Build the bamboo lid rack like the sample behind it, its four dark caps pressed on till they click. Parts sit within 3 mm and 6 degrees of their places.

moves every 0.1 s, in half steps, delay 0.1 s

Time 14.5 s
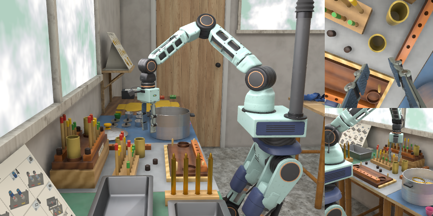C512 R485600617500600500439500579050e553488653

R423492534500536502500e468536495
R423492534500536502500e465542494
R423492536502536502500
R423492534502536502500
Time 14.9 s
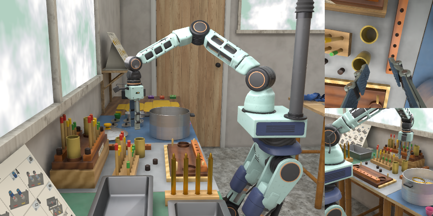C512 R467598626500600500466500594050e544499650

R426494532500534502500
R428500532500534502500
R438522528502528502500
R454544519502520502500
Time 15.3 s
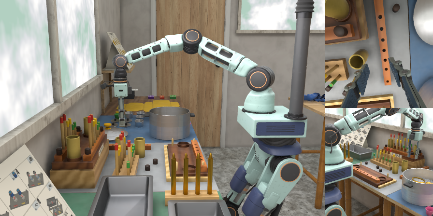C512 R453598633500600499489501599050e537507646

R476536510
hold
R500498500500500502500
hold
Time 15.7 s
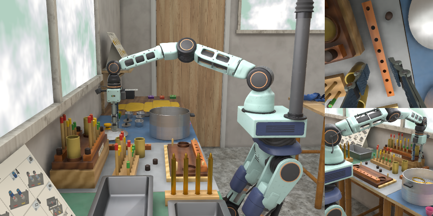C512 R447604635500600500498500600050e533515644

hold
R500530502
R499562504502502500500
R499580506
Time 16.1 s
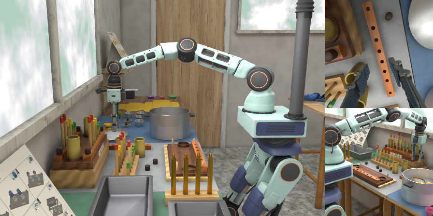C512 R447606636499600500498500600050e532516644

R499574504500502498500e487546504
R499568504e491544503
R498556502e495534503
R500534500e500518502
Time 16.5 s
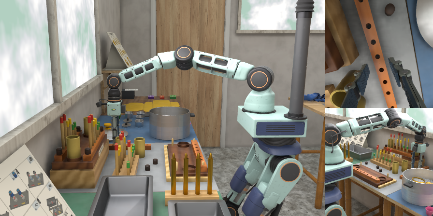C512 R446622636501600500500500600050e530525644

hold
hold
R500498500500500500469
hold
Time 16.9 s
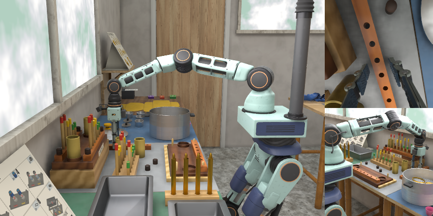C512 R446626636500600500499500600050e529528644

hold
hold
hold
hold
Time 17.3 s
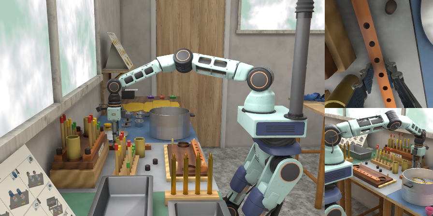C512 R446626636500600500499500600027e529528644

hold
hold
R500458500
R500416500
R502390500
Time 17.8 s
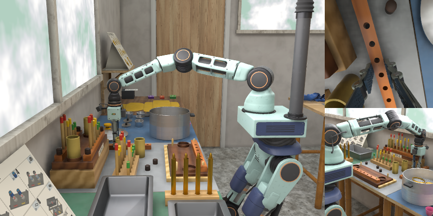C512 R446624636500600500499500600027e529526644

R500390500
R500390500500500500500
R500390498
R500390498e510468490
